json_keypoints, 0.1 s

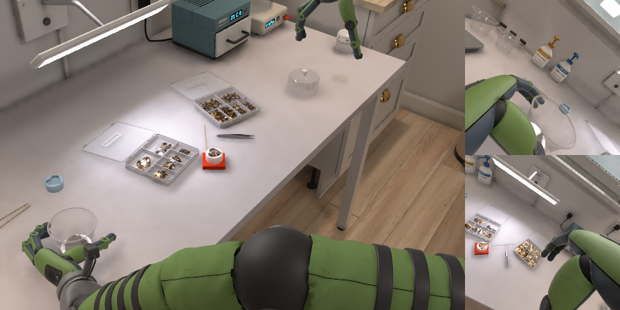R 688 -210 1049, 0 0 -100, 100 0 0, 118, tips 15 -28 141, 23 110 144, 6 110 144. L 881 358 799, 47 -81 -35, -86 -50 0, 112, tips 15 22 142, 23 -105 144, 6 -105 144. Camera 247 773 1585, 44 -64 -63, -80 -60 4
{"right": {"points": [688.5, -210.3, 1168.7, 619.2, -210.3, 1048.9, 757.3, -210.4, 1048.6], "thumb": [15.1, -27.7, 140.8], "index": [23.2, 110.2, 143.8], "middle": [6.2, 110.4, 143.8]}, "left": {"points": [824.4, 455.3, 840.7, 824.0, 324.9, 799.1, 938.0, 391.1, 799.3], "thumb": [15.4, 22.2, 142.5], "index": [23.0, -104.5, 143.8], "middle": [6.0, -104.7, 143.7]}}

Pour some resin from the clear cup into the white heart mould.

{"right": {"points": [688.5, -210.0, 1168.7, 619.3, -210.1, 1048.8, 757.4, -210.0, 1048.7]}, "left": {"points": [824.2, 455.4, 840.8, 828.5, 327.7, 799.2, 933.2, 388.6, 799.5], "thumb": [15.4, 16.2, 142.5], "index": [23.0, -99.5, 143.7], "middle": [6.0, -99.7, 143.7]}}
